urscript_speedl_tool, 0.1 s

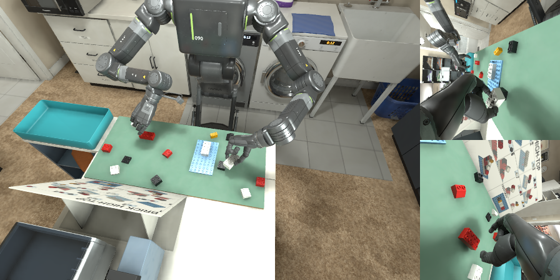R -299 699 567, -48 87 10, -20 0 -98, 30, tips 15 16 124, 15 78 125, 6 43 75, -10 40 66, -21 39 60. L 76 700 408, -38 82 -42, 74 0 -67, 14, tips 15 -26 124, 15 -67 125, 7 -44 64, -10 -40 58, -21 -40 52. Base. Camera 781, -1 81 58, 100 1 0

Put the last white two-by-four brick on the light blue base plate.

speedl(in_tool([0.000, 0.000, 0.000, 0.00, 0.00, 0.00]), a=5) # right
rq_move(175) # right
set_thumb([0.000, 0.000, 0.000]) # right
set_index([0.000, 0.000, 0.000]) # right
set_middle([0.000, 0.000, 0.000]) # right
set_ring([0.000, 0.000, 0.000]) # right
set_little([0.000, 0.000, 0.000]) # right
speedl(in_tool([-0.076, -0.118, -0.002, -0.36, 0.01, -0.51]), a=5) # left
rq_move(255) # left
set_thumb([0.000, 0.000, 0.000]) # left
set_index([0.000, 0.000, 0.000]) # left
set_middle([0.000, 0.000, 0.000]) # left
set_ring([0.000, 0.000, 0.000]) # left
set_little([0.000, 0.000, 0.000]) # left
set_base([0.000, 0.000, 0.00])
